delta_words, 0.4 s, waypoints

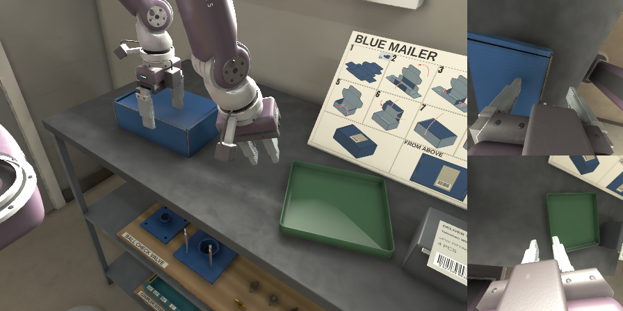R 72 371 479, 37 90 24, 92 -32 -20, 30. L -148 395 660, 0 100 1, -50 0 -87, 94. Base. Camera 505, 2 62 79, 100 -4 0

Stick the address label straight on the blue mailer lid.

R right 85 up 4 near 91 tipaway 4 ccw 11 tipright 17 L left 1 up 35 away 23 tipaway 1 ccw 20 tipright 4 B500500500
